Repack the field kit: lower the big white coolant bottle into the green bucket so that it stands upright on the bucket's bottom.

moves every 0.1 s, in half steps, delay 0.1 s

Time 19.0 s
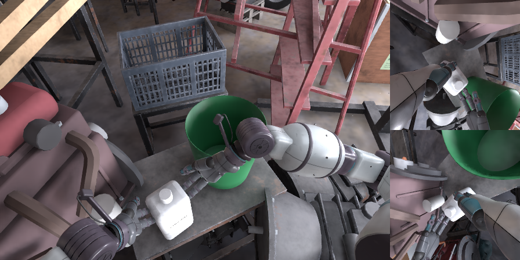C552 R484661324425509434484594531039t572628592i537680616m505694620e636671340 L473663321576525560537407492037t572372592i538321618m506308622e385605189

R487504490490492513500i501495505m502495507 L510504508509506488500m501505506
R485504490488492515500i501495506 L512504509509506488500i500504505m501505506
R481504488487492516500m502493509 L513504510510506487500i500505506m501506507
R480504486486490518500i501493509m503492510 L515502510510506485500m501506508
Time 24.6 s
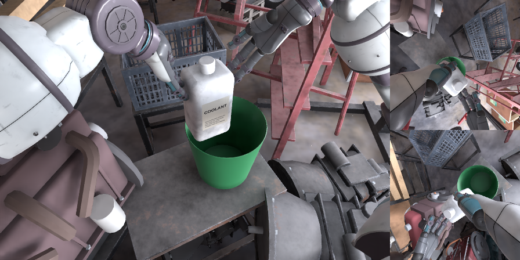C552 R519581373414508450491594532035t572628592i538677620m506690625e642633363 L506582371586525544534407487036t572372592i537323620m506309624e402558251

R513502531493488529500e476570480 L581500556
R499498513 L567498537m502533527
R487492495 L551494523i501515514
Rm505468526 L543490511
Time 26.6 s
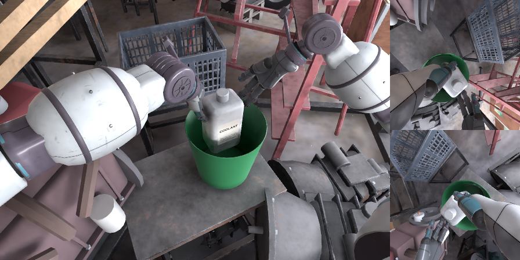C552 R523625385410524463509592538036t572628592i539677619m507690625e652650346 L518626385583529547538408490035t572372592i538323620m507309625e410570269

R458598477497500514500i502487513m503468527 L543594506510504480500e501588520
R461596478498498516500i501487512 L543594504i499511511e500594517
R465588480497496518500m502468527 L541584506e499594513
R470576479i500486513 L540572503
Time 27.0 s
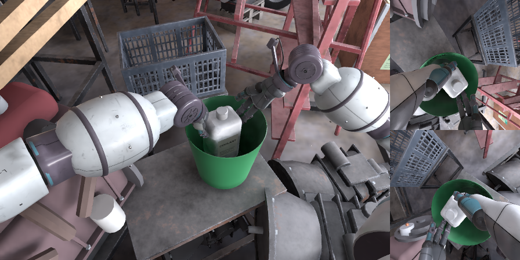C552 R520644385410530470517590539036t572628592i539678619m508691624e653657340 L518644386581532549541409491035t572372592i538323620m506309625e412577273

R473558481 L537554504
R474544479m502467527 L540538503i499511511
R474528479i500486513m502467527 L540526503
R474518479i499486514 L539514505513508479500
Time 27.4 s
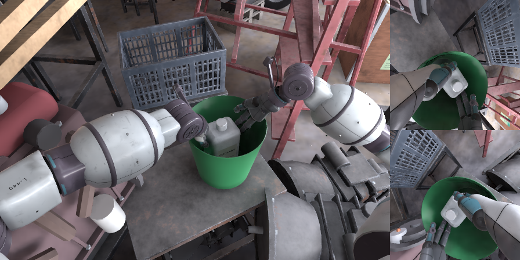C552 R520660385410531471518590539036t572628592i539677619m507691624e654663334 L518660386581532549540409491035t572372592i538323620m506309624e412586275

R473512481m502466527 L539508505e500552500
R473508481m502466527 L539504505i500511510e498548499
R473506481m502466527 L540500503
R471508480i500488512 L542504504i500510510
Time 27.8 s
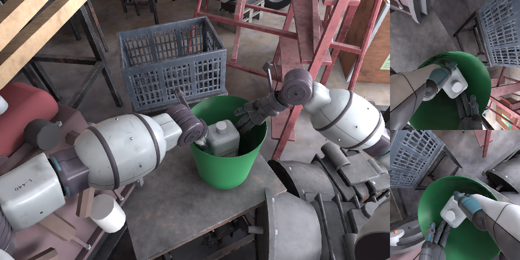C552 R520663384410532471519590540034t572628592i538676621m507689626e655664331 L518664386581532549542410491035t572372592i538324621m506310625e413588276

R470506484 L540502507i499510509
Ri500490510 Li499509509
Ri500491509m502469524
Rm502470523 Li499509509
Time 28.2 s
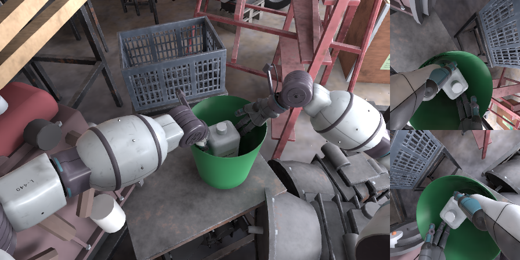C552 R520664384410533473520589541033t572628592i538674623m506687628e655664331 L518664385580534550543410492033t572372592i538325622m507311626e413588276

Ri500492508m502471523 Li499508508
R473502487490488526500i500492507m502472522 L538498508510510474500i499507507
R475500488491490522500i500493507 L534498507509508478500m501533525
R478498489493492519500i500494506m502473521 L530496506507506481500i499506507
R484496491494492515500m502474521 L525494501506506485500i499505506m500531524
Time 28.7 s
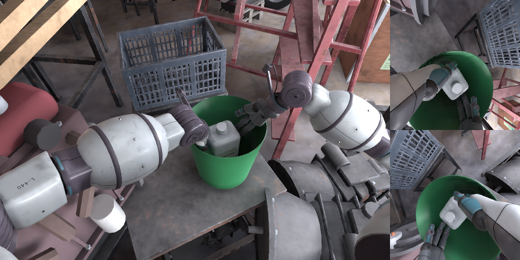C552 R520665384410534473521588541032t572628592i538674623m506687629e655664331 L518665385579535550544411493032t572372592i538326623m507313628e414587277

R488496493497494512500i499496504m502475520 L522492500504506489500i499503504
R491494494499496508500m502477519 L518492498503504493500i499502502
R494492493500498504500 L516490498502502494500i499500500m500527520
R496492494502500501500 L512492498501500498500i499499498m501526519
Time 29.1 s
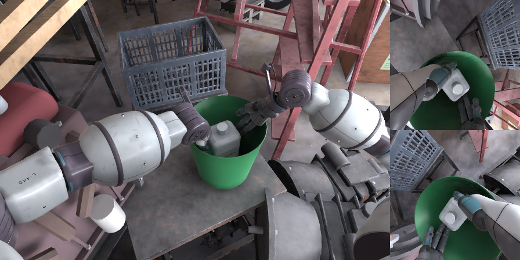C552 R521665384411538474525587543029t572628592i537671626m506683633e655663333 L518665385578539549547412495029t572372592i537328626m506317633e415585278

R497490497503500499500m502479516 L509488499500498500500i500496496m501524518
R497484497503500499500i501506494m501483513 L508482501499498502500i501496495m501517513
R497460497500500500500i501507493m501486510 L508458501i501497496m500513510e497506497
R495428496i501506494m501490507 L508426501m500512508e488500487
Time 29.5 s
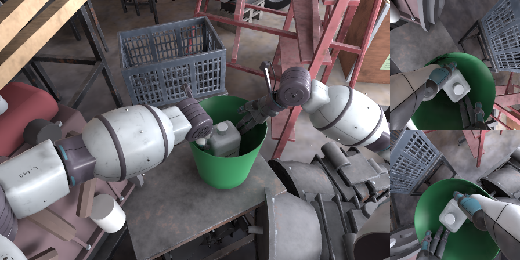C552 R521663385413543477530584545027t572628592i537674624m507676639e656660335 L518663384575545549552415498027t572372592i537324622m506324639e417581279

R493402497m500492506 L506400500504502495500m501510507
R493386497m500494504 L506384500i500499499m501508505
R502384494498496506500i500500499m500497502e484466541 L505386493502502494500m500496496e489452478
R517388494497496507500m499512490 L493390484503502493500m499484487e479456466
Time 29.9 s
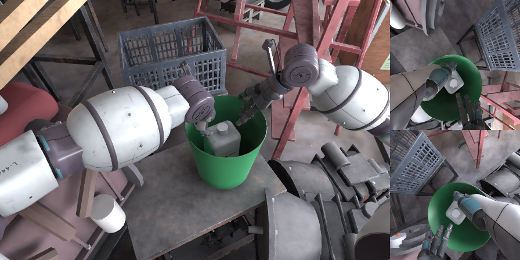C552 R521643384413543477530585544025t572628592i538678620m507669644e653653344 L519643384575543550551414497024t572372592i537323619m507332644e415576277

R529398492496496511500i500500499m499515487 L486398475504504491500m499485487e470466456
R537412489496494511500m499512489 L482412465505504487500m500489490e462482448
R532432489496494511500m500509491 L485432468504504489500m500493493e467490454
R520450493 L491452479t500500501
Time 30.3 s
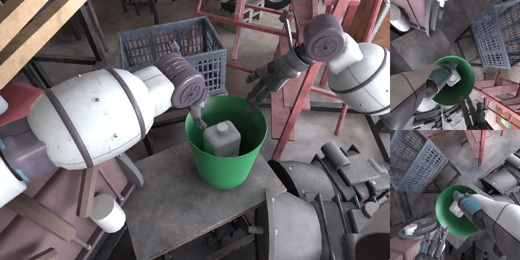C552 R526626382411537474524587543033t572628592i538677619m506684632e653647347 L517625380578538550547412494033t572372592i537323619m506315630e410569269

R509470499 L499472493501502496500t501500500
Rm500501499 L499488502501502498500t499500500m500499499
Lt501500500
Lt499500500
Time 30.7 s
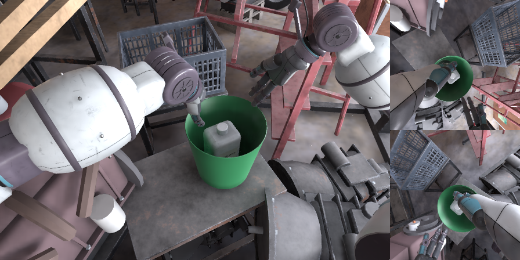C552 R529619382410535472521588542035t572628592i538677619m506690626e654645348 L516618377580535549544410493035t572372592i537323619m506310626e408567265

L501500498
hold
hold
hold
hold
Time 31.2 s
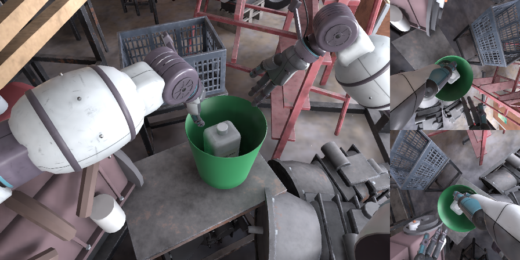C552 R529618382410534472521588542035t572628592i538677619m506690626e654645348 L516618377580535549544410492035t572372592i537323619m506310626e408568265

hold
hold
hold
hold
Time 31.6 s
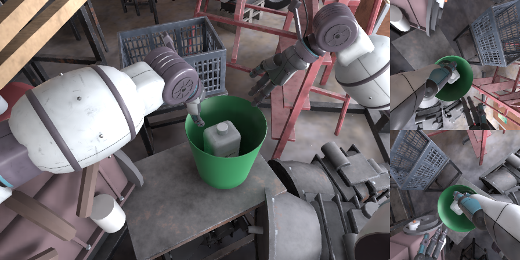C552 R529618382410534472521588542035t572628592i538677619m506690626e654645348 L516618377580535549544410492035t572372592i537323619m506310626e408568265

hold
hold
hold
hold
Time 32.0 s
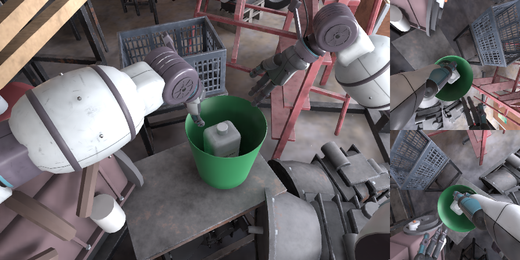C552 R529618382410534472521588542035t572628592i538677619m506690626e654645348 L516618377580535549544410492035t572372592i537323619m506310626e408568265

done
